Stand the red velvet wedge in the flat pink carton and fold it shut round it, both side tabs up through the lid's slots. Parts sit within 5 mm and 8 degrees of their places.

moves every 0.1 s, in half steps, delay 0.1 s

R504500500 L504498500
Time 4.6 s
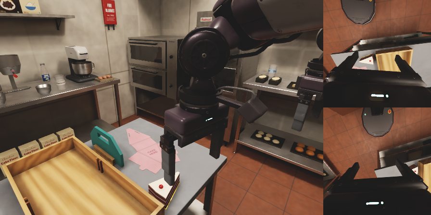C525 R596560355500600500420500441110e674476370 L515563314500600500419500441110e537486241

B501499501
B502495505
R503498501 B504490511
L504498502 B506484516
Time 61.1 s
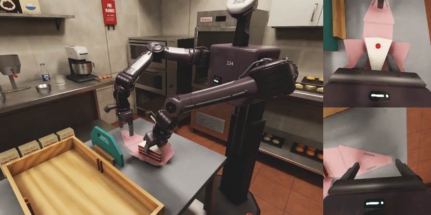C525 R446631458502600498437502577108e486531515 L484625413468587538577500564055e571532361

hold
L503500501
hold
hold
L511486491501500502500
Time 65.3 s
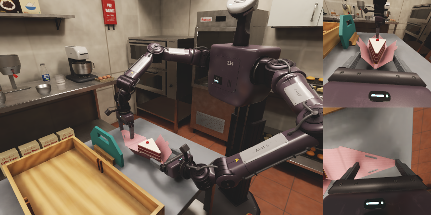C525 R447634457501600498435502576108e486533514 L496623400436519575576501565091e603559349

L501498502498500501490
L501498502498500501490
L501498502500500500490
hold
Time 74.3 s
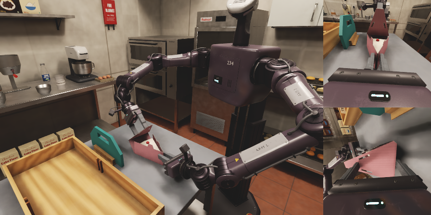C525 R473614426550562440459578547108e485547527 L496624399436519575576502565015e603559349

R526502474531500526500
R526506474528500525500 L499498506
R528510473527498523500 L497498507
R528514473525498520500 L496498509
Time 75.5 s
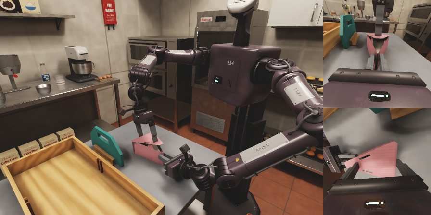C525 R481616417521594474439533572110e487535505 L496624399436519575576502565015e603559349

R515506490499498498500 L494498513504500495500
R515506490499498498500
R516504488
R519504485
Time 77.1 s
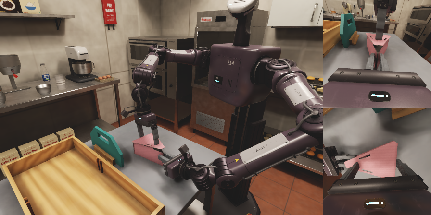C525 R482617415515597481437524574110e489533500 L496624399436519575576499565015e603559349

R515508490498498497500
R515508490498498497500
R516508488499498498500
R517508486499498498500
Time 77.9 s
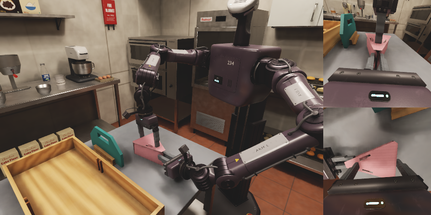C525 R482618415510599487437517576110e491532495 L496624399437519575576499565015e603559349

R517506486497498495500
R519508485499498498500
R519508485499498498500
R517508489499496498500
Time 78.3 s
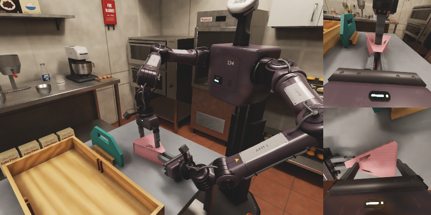C525 R483619414508599489437513576110e492532493 L496624399436519575576499565015e603559349

R513506494 L497498514
R507504500 L500498512502502499535
R502502506 L501498509
R498496511 L503498505
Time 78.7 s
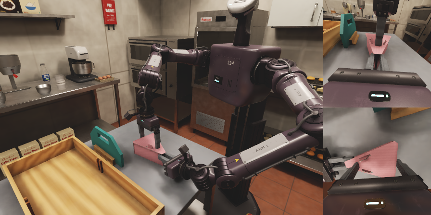C525 R483619414506599491436511576109e492532492 L496624399437519575576499565016e603559349

R494476513497500495500
R490454518e500472514 L502498503500500500500
R482444528e503454519
R474442538e503452527 L504498502
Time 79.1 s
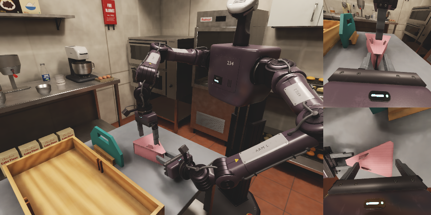C525 R481614417509599489436514575108e491529496 L496624399437519575576498564042e603559349

R465442546e502460532
R458442553e504456533 L504498500
R456444557e506460532 L523486476
R460446552e507468529 L543470451
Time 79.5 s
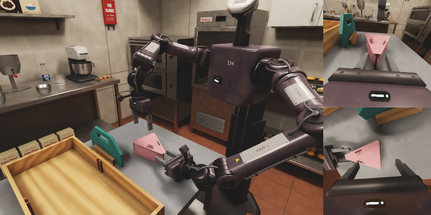C525 R473602426509599489436514575108e492518504 L496623399437519575576498564050e604559349

R478466533 L548446448
L539430461
L520454480
L504484495
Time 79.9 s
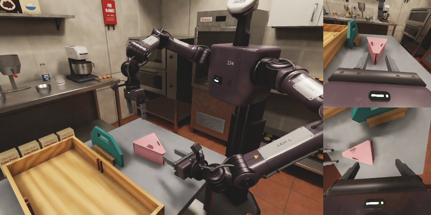C525 R468594433509599489436514575108e492513509 L504615390437519575576499565050e616552347

hold
R500500504
hold
hold
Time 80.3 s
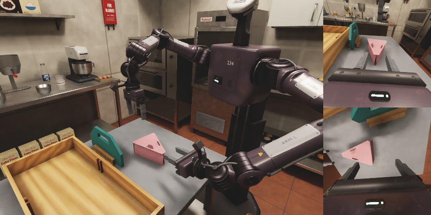C525 R467594433509599489436514575108e492513508 L506611388437519575576498564050e617551347

L505498504
R503498505
hold
hold
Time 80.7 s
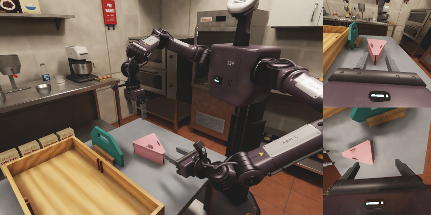C525 R468594433509599489436514575108e492513509 L506611388437519575576498564050e617551347

hold
hold
hold
hold
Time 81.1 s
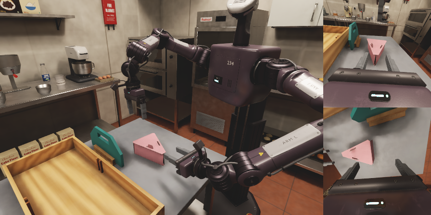C525 R468594433509599489436514575108e492513509 L506611388437519575576498564050e617551347

hold
hold
hold
hold
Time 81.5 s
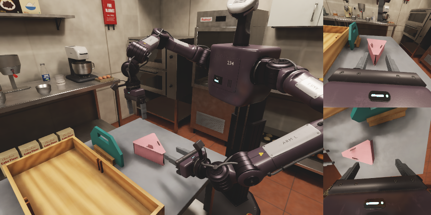C525 R468594433509599489436514575108e492513509 L506611388437519575576498564050e617551347

done
